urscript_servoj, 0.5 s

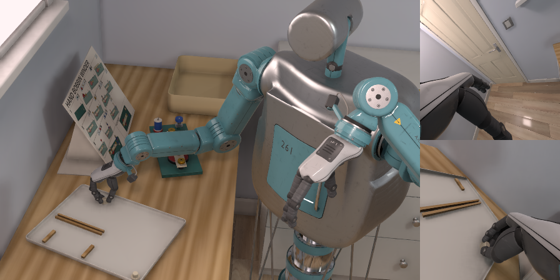R joints 1 22 16 101 0 -72 39, 412 -489 20, 0 0 -100, 67 -74 0, 7, tips 15 35 124, 24 56 125, 6 57 125. L joints 107 56 -51 116 84 -111 54, 426 267 504, 0 0 -100, -100 0 0, 96, tips 15 12 123, 21 -106 124, 4 -106 125. Torso joints 343. Base. Camera 1133 766 1188, -56 -62 -55, -76 65 5
servoj([0.0134, 0.3869, 0.2752, 1.7699, 0.0034, -1.2604, 0.6787]) # right
rq_move(237) # right
set_thumb([0.015, 0.035, 0.124]) # right
set_index([0.024, 0.056, 0.125]) # right
set_middle([0.006, 0.057, 0.125]) # right
servoj([1.8591, 0.9689, -0.8981, 2.0180, 1.4583, -1.9344, 0.9432]) # left
rq_move(0) # left
set_thumb([0.015, 0.012, 0.123]) # left
set_index([0.021, -0.106, 0.124]) # left
set_middle([0.004, -0.106, 0.125]) # left
set_torso([0.343])
set_base([0.000, 0.000, 0.0000])

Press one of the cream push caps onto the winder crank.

servoj([-0.0246, 0.4049, 0.3162, 1.8807, 0.0414, -1.3431, 0.6615]) # right
rq_move(255) # right
set_thumb([0.016, 0.044, 0.121]) # right
set_index([0.023, 0.051, 0.123]) # right
set_middle([0.006, 0.053, 0.123]) # right
servoj([1.8597, 0.9691, -0.8976, 2.0192, 1.4591, -1.9351, 0.9442]) # left
